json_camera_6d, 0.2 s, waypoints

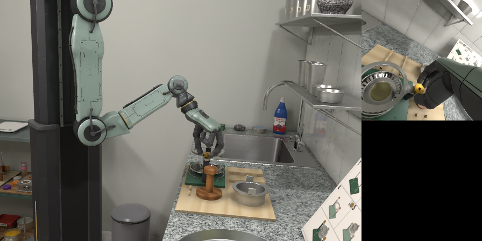R 95 114 1402, -5 97 23, 92 14 -36, 29, tips 20 32 149, 31 81 150, 9 80 149, -14 52 67. Base. Camera 1466, 5 -97 -22
{"arm": {"position": [0.095, 0.114, 1.402], "rotation": [0.383, -0.198, 0.902, 0.922, 0.137, -0.361], "gripper": 0.029, "thumb": [0.020, 0.032, 0.149], "index": [0.031, 0.081, 0.150], "middle": [0.009, 0.080, 0.149], "ring": [-0.014, 0.052, 0.067]}, "base": [0.000, 0.000, 0.000]}

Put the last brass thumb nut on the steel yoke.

{"arm": {"position": [0.096, 0.114, 1.403], "rotation": [0.105, -0.232, 0.967, 0.993, 0.073, -0.090], "gripper": 0.039, "thumb": [0.020, 0.028, 0.149], "index": [0.031, 0.086, 0.150], "middle": [0.009, 0.085, 0.150], "ring": [-0.013, 0.049, 0.075]}, "base": [0.000, 0.000, 0.000]}
